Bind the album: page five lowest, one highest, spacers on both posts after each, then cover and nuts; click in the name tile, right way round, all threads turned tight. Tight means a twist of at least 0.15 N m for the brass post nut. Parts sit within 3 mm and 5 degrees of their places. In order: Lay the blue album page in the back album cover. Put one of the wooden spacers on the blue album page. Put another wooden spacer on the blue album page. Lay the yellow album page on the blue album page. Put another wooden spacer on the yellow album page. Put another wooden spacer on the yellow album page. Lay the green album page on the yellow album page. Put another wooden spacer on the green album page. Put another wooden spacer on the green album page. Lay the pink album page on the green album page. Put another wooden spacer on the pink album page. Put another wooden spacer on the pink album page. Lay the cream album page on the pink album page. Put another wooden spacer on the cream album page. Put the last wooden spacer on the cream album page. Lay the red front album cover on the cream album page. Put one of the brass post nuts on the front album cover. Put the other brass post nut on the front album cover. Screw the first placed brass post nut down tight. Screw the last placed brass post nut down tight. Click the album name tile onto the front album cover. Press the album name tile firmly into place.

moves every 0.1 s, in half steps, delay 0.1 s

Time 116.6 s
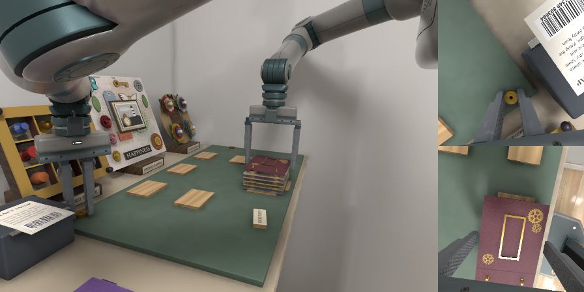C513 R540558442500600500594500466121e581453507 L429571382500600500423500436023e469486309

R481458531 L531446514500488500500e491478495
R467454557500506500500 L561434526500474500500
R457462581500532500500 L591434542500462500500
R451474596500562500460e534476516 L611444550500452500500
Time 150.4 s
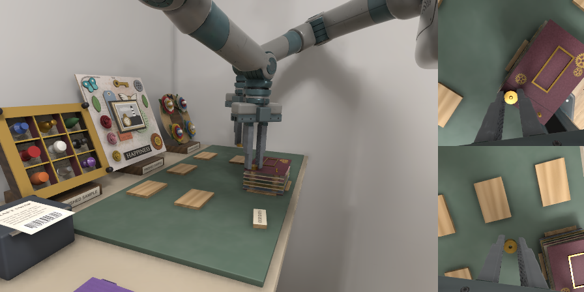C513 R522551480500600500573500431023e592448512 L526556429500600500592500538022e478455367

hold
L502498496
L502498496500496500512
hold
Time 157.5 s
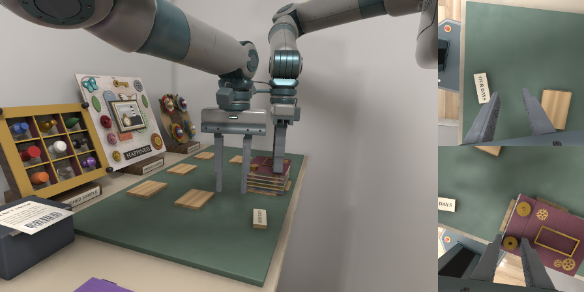C513 R542555424500600500514500599029e561447495 L509557387500600500401500512041e464473317

R502500501500624500500
R502498501500640500500
R504500502500644500500
R504500502500646500500
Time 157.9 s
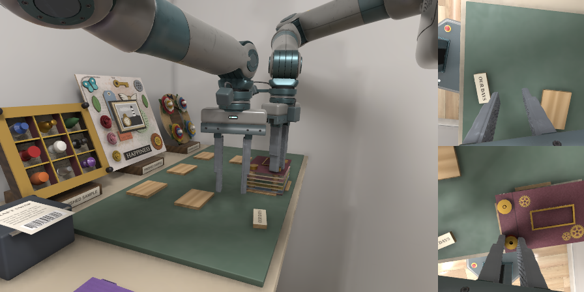C513 R541555423500600500570500571023e565454497 L509557387500600500401500512041e464473317

R504500502500646500500e534554509
R504500502500648500500
R505500503500648500500
R505500503501648498500
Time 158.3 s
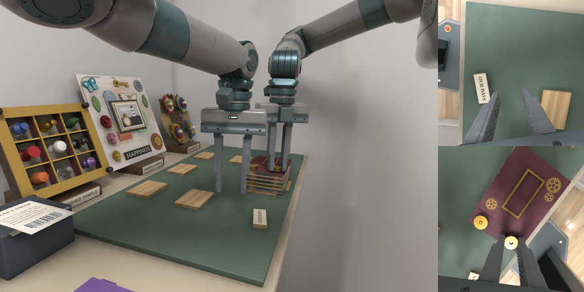C513 R541555423500600499600500500023e570463499 L509557387500600501401500512041e464473317

R505500503501646498500
R505500503501646498500e528552499
R505500503501648498500
R505500503501648498500
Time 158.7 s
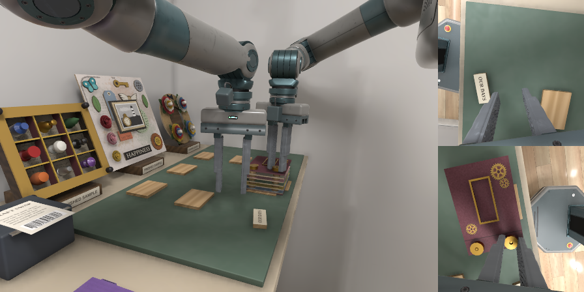C513 R541555423499600499569500428023e576472500 L509557387500600500401500512041e464473317

R505500503501648498500
R506500501501646498500e527552492
R506500501501646498500
R506500501501646498500
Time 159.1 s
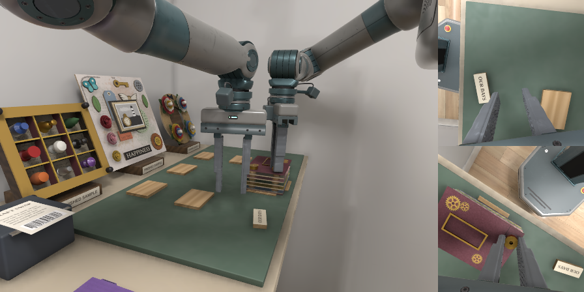C513 R541555424499600500506500400023e580480499 L509557387500600500401500512041e464473317

R506502501501648498500 L503498499
R507502499500648500500e528552486
R507500499500648500500
R505500498498646499500
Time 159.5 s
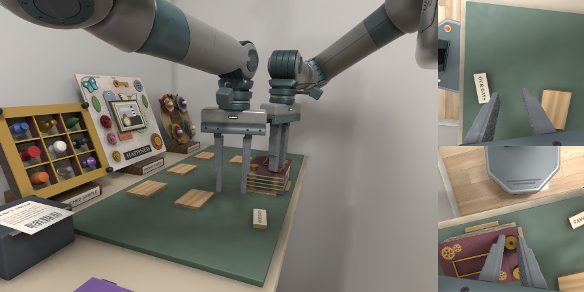C513 R541555424499600500425500434023e584489496 L509557387500600500401500512041e464473317

R504500500498646499500
R504500500498632499512e526548477
R505500498500556500500
R503500499500468500500
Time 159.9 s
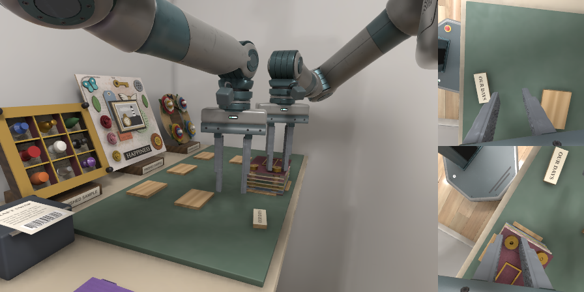C513 R542555424500600500400500503035e589497493 L509557387500600500401500512041e464473317

R501498498500398500500
R501498498500364500500e472444523
R501498498500352500500
R501498498500350500500
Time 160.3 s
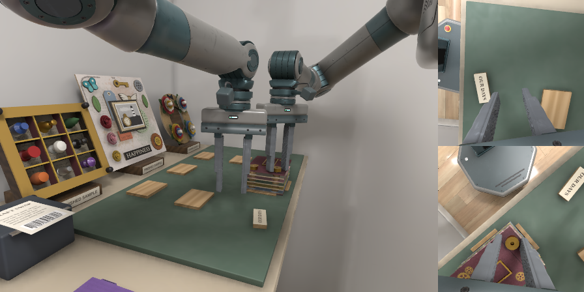C513 R542555424500600500410500456035e587494495 L509557387500600500401500512041e464473317

R501498498500348500500
R501498498500348500500e468438517
R503498499500346500500
R503496499500346500500
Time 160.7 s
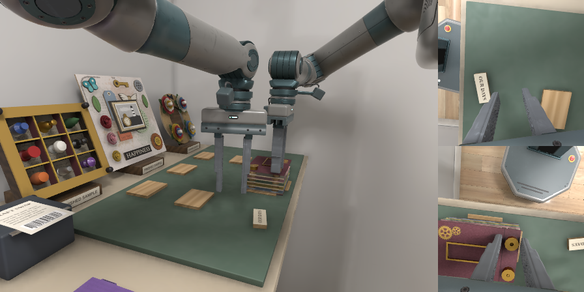C513 R542555424500600500472500404035e583485498 L509557387500600500401500512041e464473317

R503496499501346498500
R501496498500348500500
R501498498500348500500e468440505
R501498498500348500500
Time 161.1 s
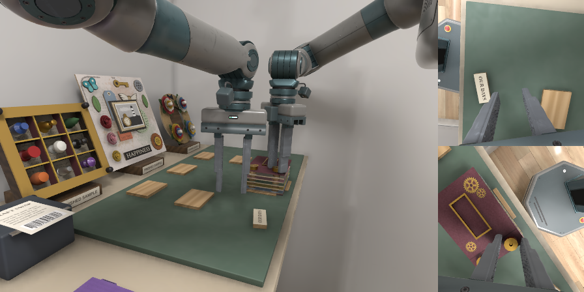C513 R542555424500600500553500415035e578476499 L509557387500600500401500512041e464473317

R503498499500346500500
R503498499500346500500
R502498501500346500500
R502498501502348501500e464440492
